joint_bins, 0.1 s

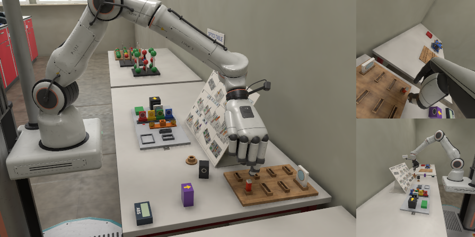R joints 20 30 92 -62 64 80, 617 -330 112, -2 1 -100, -3 -100 -1, 20, tips 21 37 177, 21 96 178, 9 62 106, -14 57 94, -30 55 85. Torso joints 471. Base. Camera 245 -1022 592, 21 89 -40, 97 -23 -1

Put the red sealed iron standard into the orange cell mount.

129 130 128 128 126 129 38 128 128 128 128 128 128 128 128 128 128 128 128 128 128 128 128 128 128 128
